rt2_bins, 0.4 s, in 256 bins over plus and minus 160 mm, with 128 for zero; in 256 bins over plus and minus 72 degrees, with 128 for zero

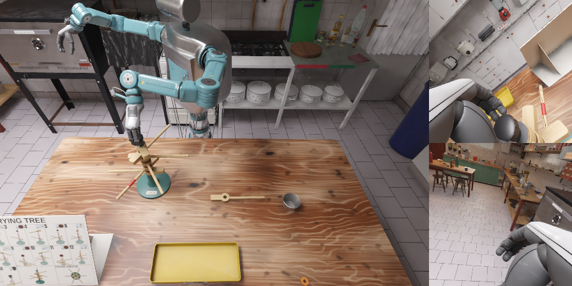R 557 -407 442, 39 20 -90, 45 -89 0, 56, tips 15 11 124, 21 82 125, 4 83 125. L 529 335 343, 0 0 -100, -54 -84 0, 45, tips 15 -16 124, 22 -76 126, 4 -75 125. Base. Camera 691 1017 979, -44 -53 -73, -78 63 0

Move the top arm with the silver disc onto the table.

0 128 128 128 128 128 128 106 128 128 128 128 128 128 128 128 128 128 128 128 128 129 65 134 129 127 129 127 128 128 128 128 128 128 128 128
